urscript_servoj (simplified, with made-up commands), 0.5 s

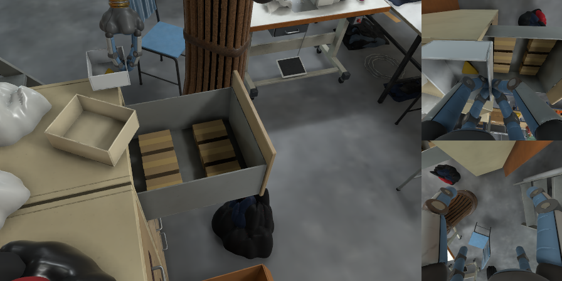R joints -32 116 71 111 63 98 -158, 535 -456 1662, 7 4 -100, -28 -96 -6, 195, tips 0 -110 179, 109 0 179, 0 109 179, -109 0 179. L joints 33 92 -92 113 71 -94 80, 690 104 1404, 32 18 -93, -95 1 -32, 2, tips 0 9 178, 12 -2 177, 2 -12 177, -10 0 178. Torso joints 692. Camera 1273 740 2091, -53 -29 -80, -50 87 2
right: servoj([-0.5623, 2.0310, 1.2450, 1.9389, 1.1047, 1.7088, -2.7547])
right: rq_move(0)
right: set_thumb([0.000, -0.110, 0.179])
right: set_index([0.109, 0.000, 0.179])
right: set_middle([0.000, 0.109, 0.179])
right: set_ring([-0.109, 0.000, 0.179])
left: servoj([0.5804, 1.6139, -1.6012, 1.9693, 1.2385, -1.6451, 1.4049])
left: rq_move(252)
left: set_thumb([0.000, 0.009, 0.178])
left: set_index([0.012, -0.002, 0.177])
left: set_middle([0.002, -0.012, 0.177])
left: set_ring([-0.010, 0.000, 0.178])
set_torso([0.692])

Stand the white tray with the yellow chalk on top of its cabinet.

right: servoj([-0.5634, 2.0313, 1.2445, 1.9432, 1.1039, 1.7081, -2.7578])
left: servoj([0.4811, 1.5760, -1.6386, 1.7860, 1.1810, -1.5856, 1.3410])
left: rq_move(255)
left: set_thumb([0.000, -0.021, 0.155])
left: set_index([-0.028, 0.002, 0.143])
left: set_middle([-0.007, 0.027, 0.144])
left: set_ring([0.028, 0.002, 0.145])
set_torso([0.693])
